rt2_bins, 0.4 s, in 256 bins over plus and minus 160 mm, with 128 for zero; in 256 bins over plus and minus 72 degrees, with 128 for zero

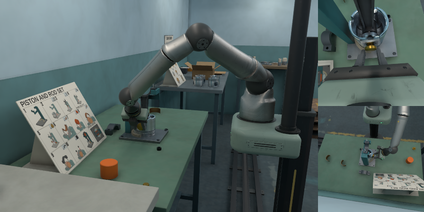R 549 89 849, 1 -64 -77, -100 -1 0, 33. Camera 128 1315 1269, 25 -94 -24, -96 -26 1

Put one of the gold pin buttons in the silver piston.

0 128 117 128 128 128 128 254
